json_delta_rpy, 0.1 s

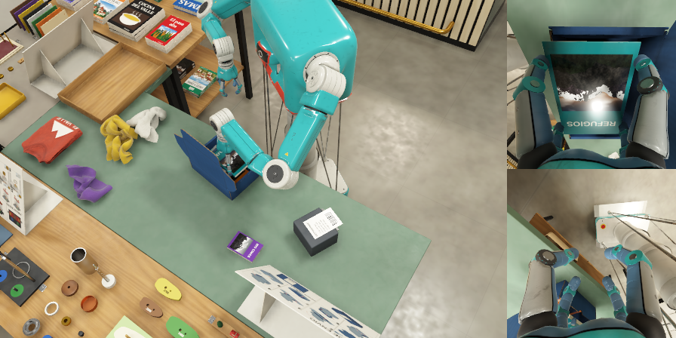R 255 -154 136, 3 6 -100, -65 76 3, 53, tips 0 -33 123, 34 0 123, 0 33 123, -33 0 123. L 355 157 104, 0 0 -100, 31 95 0, 126, tips 0 76 121, 76 0 121, 0 -76 120, -75 0 121. Base. Camera 493 1189 1501, -12 -56 -82, -94 32 -8

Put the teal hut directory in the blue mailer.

{"left": {"position": {"x": 8.9, "y": -4.4, "z": -9.1}, "grip": 0.98, "index": {"index_x": 1.0, "index_y": 0.0, "index_z": 0.5}}}
